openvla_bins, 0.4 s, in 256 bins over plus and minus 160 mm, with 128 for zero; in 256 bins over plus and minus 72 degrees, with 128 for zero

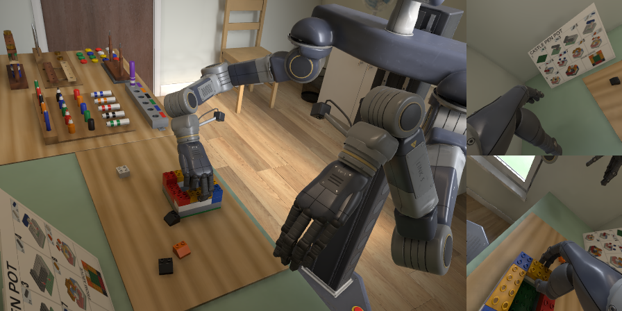R -90 95 998, -11 83 55, 47 53 -70, 28, tips 15 25 124, 24 68 125, 7 68 125, -10 43 56, -22 42 51. L 118 132 607, -12 82 55, 74 -30 60, 96, tips 15 12 123, 21 -106 124, 4 -106 125, -13 -107 122, -28 -104 102. Base. Camera 718, 12 -82 -55

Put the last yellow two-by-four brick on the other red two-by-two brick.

128 128 128 128 128 128 100 128 124 128 128 132 128 128 132 128 128 128 128 128 128 128 128 128 128 128 128 128 255 128 128 128 128 128 128 128 128 128 128 128 128 128 128 128 128 128 128
